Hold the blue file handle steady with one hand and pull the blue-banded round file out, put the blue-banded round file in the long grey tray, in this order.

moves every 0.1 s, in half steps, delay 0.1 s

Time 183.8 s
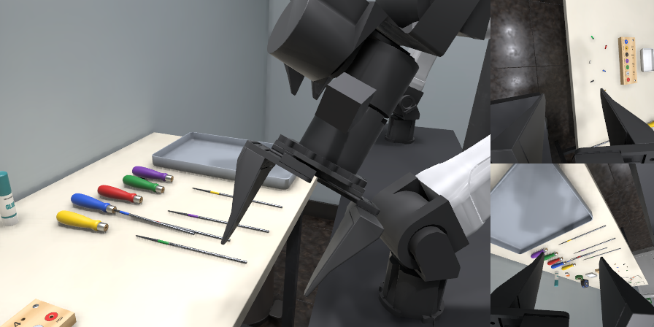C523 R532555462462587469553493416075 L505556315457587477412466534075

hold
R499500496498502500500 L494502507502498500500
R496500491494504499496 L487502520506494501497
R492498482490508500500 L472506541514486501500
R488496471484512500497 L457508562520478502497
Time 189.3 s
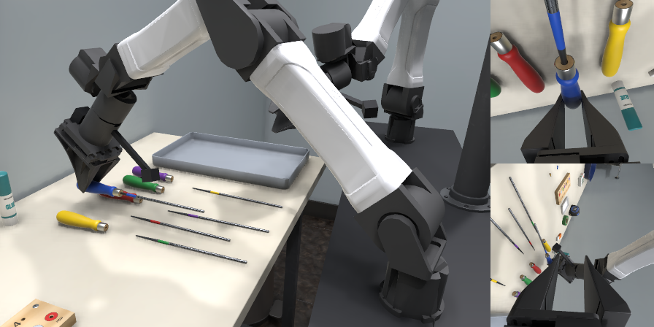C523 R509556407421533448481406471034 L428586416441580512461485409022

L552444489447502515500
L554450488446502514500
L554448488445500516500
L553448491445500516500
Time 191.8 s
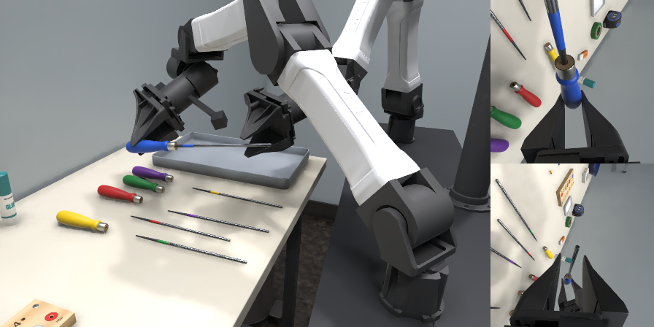C523 R497564397419534452478407471030 L452566413427552456470418452022

R496496499500500502470
hold
hold
hold
R496498499
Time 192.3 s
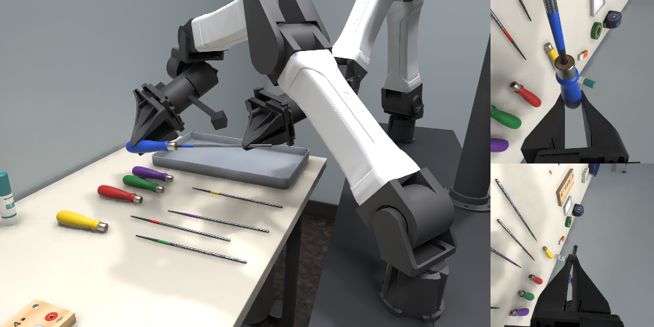C523 R497564397419534452478407471003 L452566413427552456470418452022

hold
R511502486498492498500 L493496503501498504500
R541510464497478493500 L477490509510496512500
R570520446497464487500 L465484521517496522500
R603530425496450481500 L449478525524496530500
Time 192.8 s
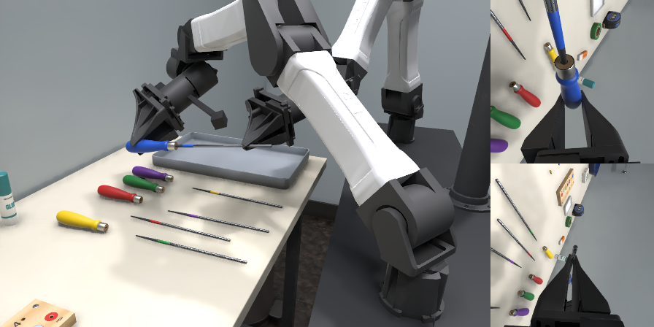C523 R498564396420534451478407471003 L451566412427552456471417452022

R636536408496434474500 L433472532532494538500
R670538391494420470500 L417460539538490548500
R704542378492406463500 L401450541547488556500
R740546363489392457500 L386440544555486564500
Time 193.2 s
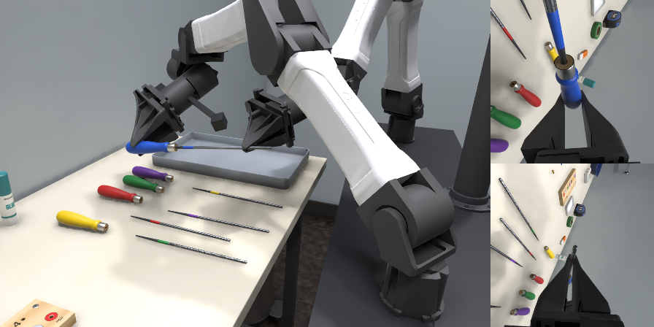C523 R499565396421535450479407469003 L451566413426551456473417451022

R762548358488384452500 L381436545559484567500
R768546356488382452500 L383434545558482569500
R775546355487380450500 L383430545558482569500
R776546357487380448500 L385430548561484567500
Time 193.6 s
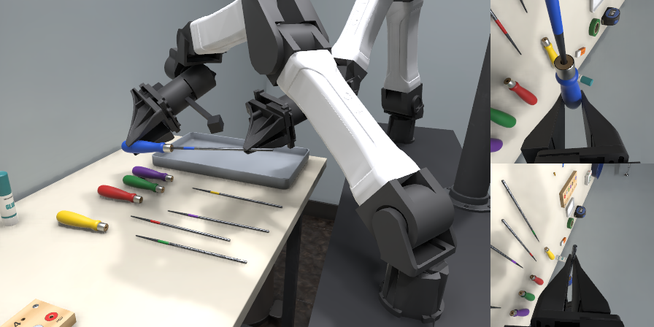C523 R504566392426536443479408468004 L447566414423547457479418447022

R689532424494420462500 L426440526
R565512492497470479500 L470462516517494524500
R508506512498494491500 L495482511
R480502518500508500500 L508498508497500503500
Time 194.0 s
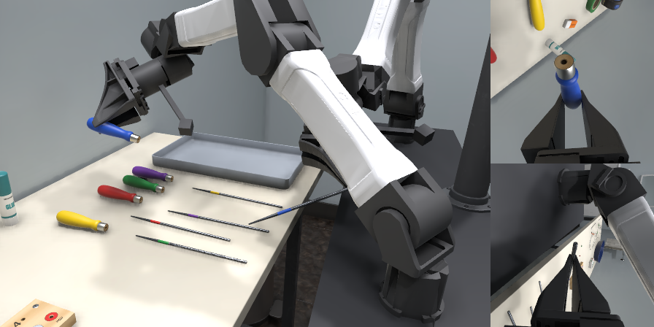C523 R537571376469545416478411461003 L434558418416537461502430429022

R474498515500510502500 L509504504497502497500
R485494505
R496492499
L502498502500500502500
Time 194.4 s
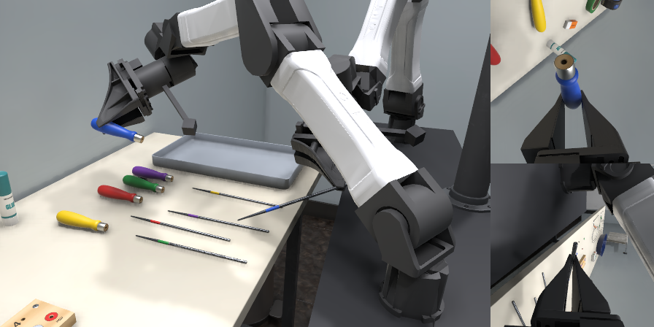C523 R533572379464545418476411461003 L436558418416537461500428430022

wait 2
R493496513503502503500 L498504500502500498500
R487498530512502503500 L496508499505502497500
R481500555522504503500 L495516503512506492500
R476502579532506503500 L490522500517506489500
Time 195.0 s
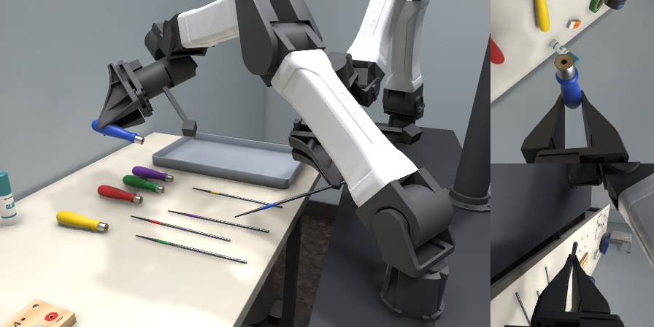C523 R531572383463550422476413456003 L435560418416540463498430429022

R471504602542506503500 L484524498522506486500
R465502617548506505500 L480524498526508483500
R460502630552508506500 L478530499531510480500
R460502632552508504500 L475534501535510481500
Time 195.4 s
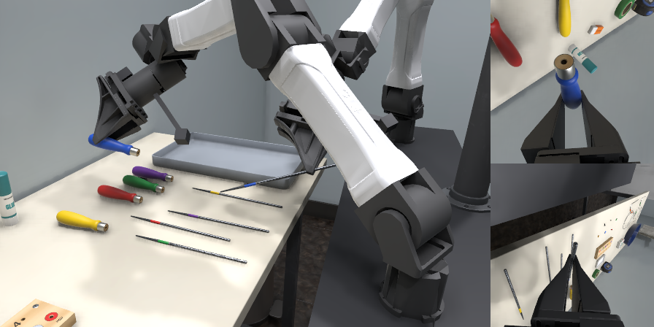C523 R525575404458570442476430432003 L432567418420554475487442419022

R461504637554508504500 L475538501535510479500
R461504635552508504500 L475540501533510479500
R462502633554508504500 L475540501533510479500
R460500632554508504500 L475536501535510479500
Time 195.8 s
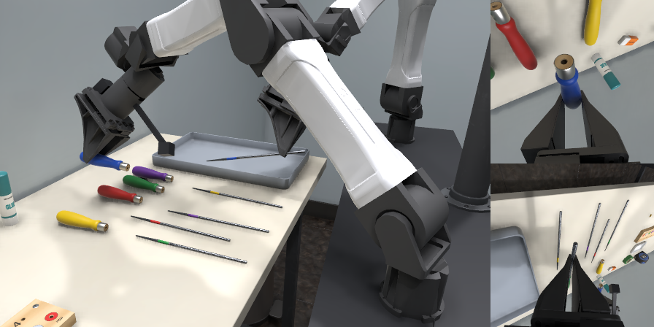C523 R517577431454585475473460413003 L428577418428569494474465410022

R461504629552508504500 L479530501533510483500
R461512629551508503500 L481528502528508484500
R464520615547506502500 L484528500522506486500
R467530601538504503500 L486530499517506489500
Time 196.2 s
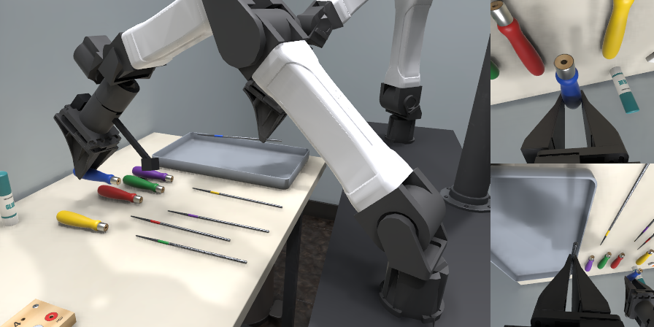C523 R509578456451587509469492405003 L424584418438577514465488407022

R467548575528504502500 L490536498512504492500
R469564555518504502500 L495540497510502494500
R476568532 L498540498505502495500
R484562517 L500538498
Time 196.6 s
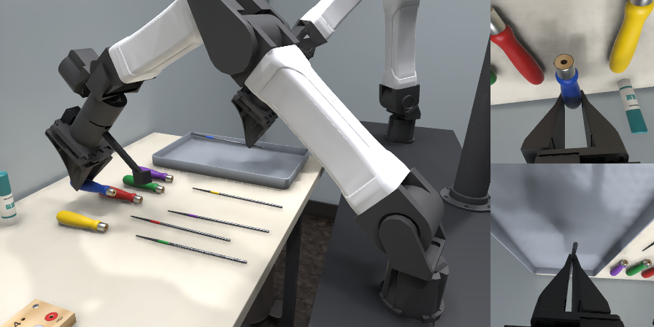C523 R503589470450583525466508406003 L423590418442578522462498407022

R492548506 L500538500500500498500
R497542503 L498538498
R502536502500500498500 L498534498
R502532500 L500528498
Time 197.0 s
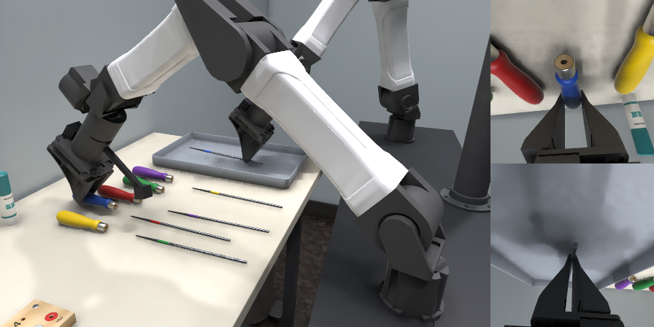C523 R502598471451583525466509406003 L423597418443579522462498408022

R500500500500500500500 L500498500
hold
hold
hold
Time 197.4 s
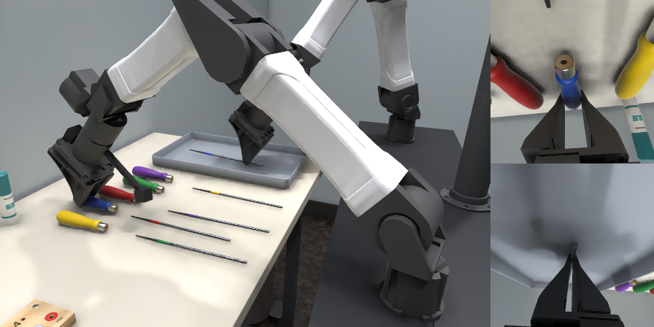C523 R502598471451583526466509406003 L423597418443579522462498408022

hold
R500500500497500493500 L498500500
R500500502496500489515 L498502500500500500518
hold
hold
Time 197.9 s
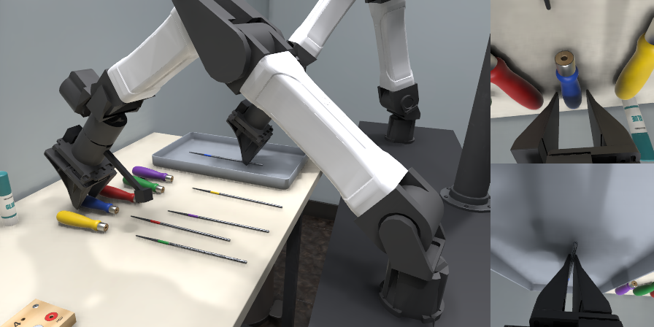C523 R502598471454586524467509406016 L423597418443579522462498408040

R500502500498500498500
R500500500 L500500500
R502490498 L502490498
R507476495500500500500 L503476495
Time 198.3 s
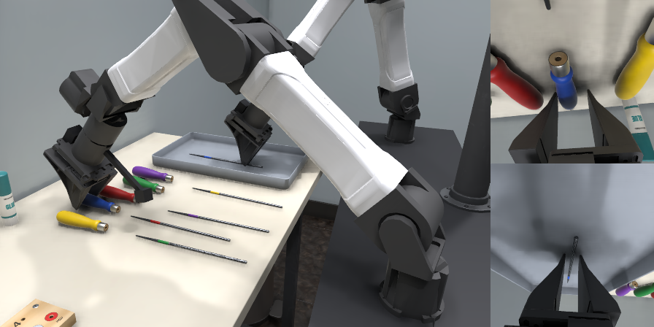C523 R502598471455586524467509406018 L423597418443579522462498408040

R512452494 L512452492
R515432489 L517432489
R520422484 L525420487
R527420479 L532418485
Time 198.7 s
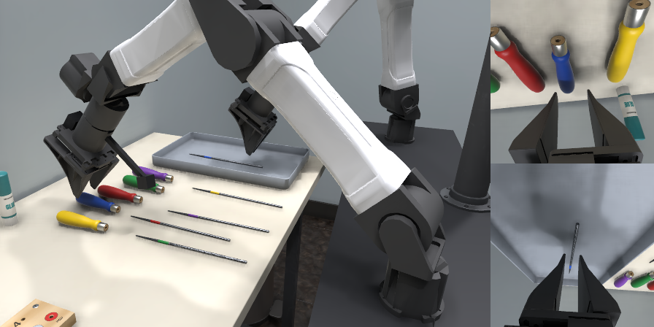C523 R505589469455586524467509406018 L426588417443579522462498408040

R533422479 L538422484
R535428479 L538430486
R528444486 L531448491
R518462492 L522466493
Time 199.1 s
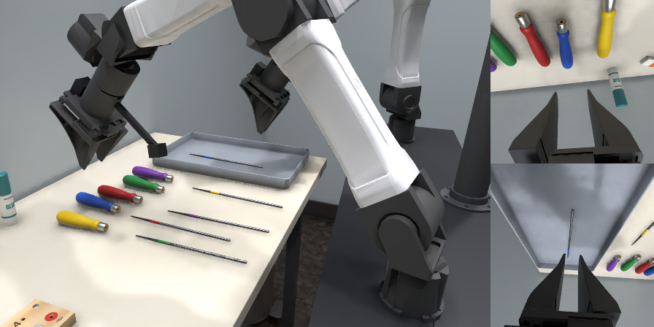C523 R511575465455586524467509406018 L432573414443579522462498408040

R509480496 L513482495
hold
R500494498
hold
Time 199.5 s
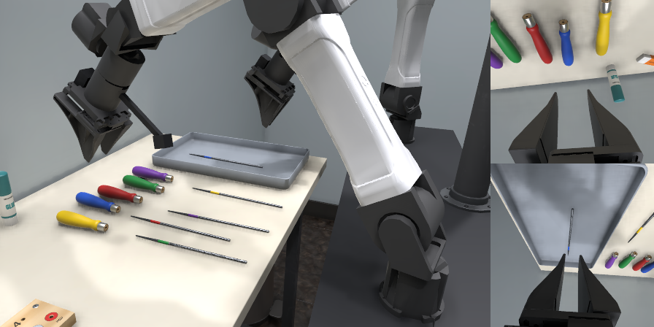C523 R513572465456586524467509406018 L434571414443579522462498408040

hold
hold
hold
hold
